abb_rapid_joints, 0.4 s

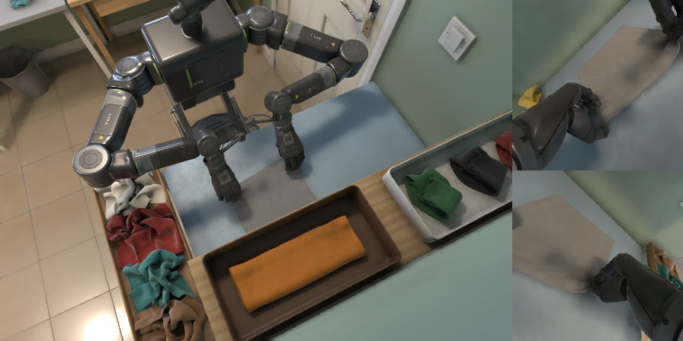R joints 104 39 -99 123 -127 80 -91, 477 -99 35, 0 0 -100, 100 2 0, 0, tips 14 43 123, 21 49 125, 3 52 126, -12 47 122, -28 49 109. L joints 88 45 -87 132 41 -84 81, 450 115 17, 6 -1 -100, -99 11 -6, 43, tips 15 -17 125, 21 -75 125, 4 -75 125, -12 -75 122, -28 -77 109. Torso joints 193. Base. Camera 841 -172 1043, -36 16 -92, 46 89 -3
T_ROB_R: MoveAbsJ [104.0,38.8,-99.3,123.0,-127.0,79.8,-91.5], vmax, fine, tool0;
T_ROB_R: g_MoveTo 0.0;
T_ROB_R: Set_thumb [14.3,43.3,123.4];
T_ROB_R: Set_index [21.1,49.0,125.2];
T_ROB_R: Set_middle [3.3,51.9,125.8];
T_ROB_R: Set_ring [-12.4,46.8,121.8];
T_ROB_R: Set_little [-27.9,48.9,109.3];
T_ROB_L: MoveAbsJ [87.9,45.4,-87.3,131.6,41.0,-84.3,81.3], vmax, fine, tool0;
T_ROB_L: g_MoveTo 43.0;
T_ROB_L: Set_thumb [15.0,-16.9,124.7];
T_ROB_L: Set_index [20.7,-74.8,125.1];
T_ROB_L: Set_middle [3.7,-75.0,125.5];
T_ROB_L: Set_ring [-12.2,-74.9,121.5];
T_ROB_L: Set_little [-27.8,-77.4,109.4];
Set_torso [193.2];
Set_base [0.0,0.0,0.0];

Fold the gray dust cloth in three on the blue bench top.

T_ROB_R: MoveAbsJ [104.1,38.8,-99.2,123.0,-127.0,79.8,-91.6], vmax, fine, tool0;
T_ROB_R: Set_thumb [19.1,70.2,109.7];
T_ROB_R: Set_index [18.7,32.5,117.0];
T_ROB_R: Set_middle [4.5,43.1,121.2];
T_ROB_R: Set_ring [-12.4,47.5,121.8];
T_ROB_R: Set_little [-27.8,49.6,109.3];
T_ROB_L: MoveAbsJ [87.6,45.3,-87.4,130.5,40.3,-83.4,80.9], vmax, fine, tool0;
T_ROB_L: g_MoveTo 28.9;
T_ROB_L: Set_thumb [14.9,-24.8,124.8];
T_ROB_L: Set_index [20.7,-67.9,125.7];
T_ROB_L: Set_middle [3.7,-67.1,125.5];
T_ROB_L: Set_ring [-12.1,-66.8,121.5];
T_ROB_L: Set_little [-27.8,-70.1,109.4];
Set_base [0.2,0.0,0.0];
